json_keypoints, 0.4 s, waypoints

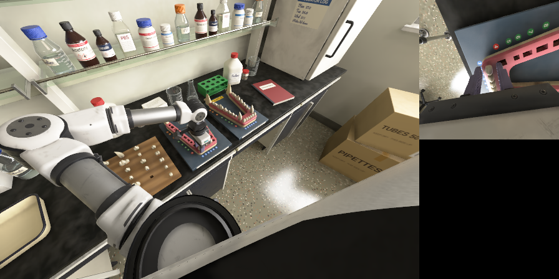R 606 -107 67, 0 0 -100, 95 30 0, 30. Base. Camera 240 -25 610, 57 -21 -79, -34 -94 0
{"arm": {"points": [606.2, -107.0, 187.0, 582.2, -114.9, 67.0, 630.3, -99.7, 67.0]}, "base": [0.0, 0.0, 0.000]}

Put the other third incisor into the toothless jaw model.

{"arm": {"points": [606.8, -106.0, 223.1, 582.7, -114.0, 103.2, 630.8, -98.8, 103.1]}, "base": [0.0, 0.1, 0.000]}
